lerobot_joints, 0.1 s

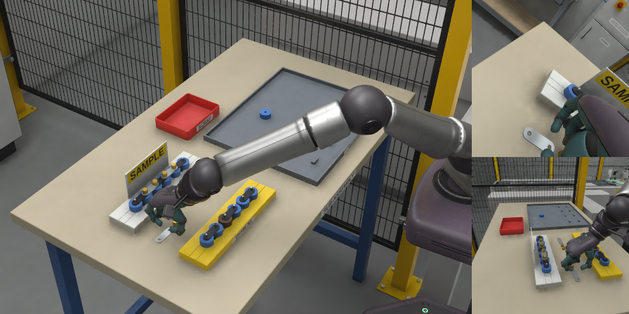R joints -48 59 -16 59 -21 39 61, 641 403 17, 0 0 -100, 100 -9 0, 13, tips 18 28 106, 17 67 108, 7 45 64, -10 42 56, -22 42 51. Torso joints 644. Camera -27 1287 1125, 37 -68 -63, -88 -48 0
{"j1.pos": -48.0, "j2.pos": 59.0, "j3.pos": -15.7, "j4.pos": 58.7, "j5.pos": -20.9, "j6.pos": 38.8, "j7.pos": 61.5, "grip.pos": 14, "thumb_x.pos": 17.6, "thumb_y.pos": 27.5, "thumb_z.pos": 106.4, "index_x.pos": 17.1, "index_y.pos": 66.8, "index_z.pos": 108.4, "middle_x.pos": 6.6, "middle_y.pos": 44.9, "middle_z.pos": 63.6, "ring_x.pos": -10.1, "ring_y.pos": 42.2, "ring_z.pos": 56.0, "little_x.pos": -22.0, "little_y.pos": 41.9, "little_z.pos": 50.6, "t1.pos": 644.1}

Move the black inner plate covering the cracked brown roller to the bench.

{"j1.pos": -50.4, "j2.pos": 49.1, "j3.pos": -17.4, "j4.pos": 71.3, "j5.pos": -22.1, "j6.pos": 36.3, "j7.pos": 61.9, "grip.pos": 12, "thumb_x.pos": 17.0, "thumb_y.pos": 26.7, "thumb_z.pos": 106.6, "index_x.pos": 17.1, "index_y.pos": 65.8, "index_z.pos": 107.4, "middle_x.pos": 6.6, "middle_y.pos": 43.3, "middle_z.pos": 70.9, "ring_x.pos": -10.1, "ring_y.pos": 40.5, "ring_z.pos": 61.7, "little_x.pos": -21.0, "little_y.pos": 39.3, "little_z.pos": 55.6, "t1.pos": 644.1}
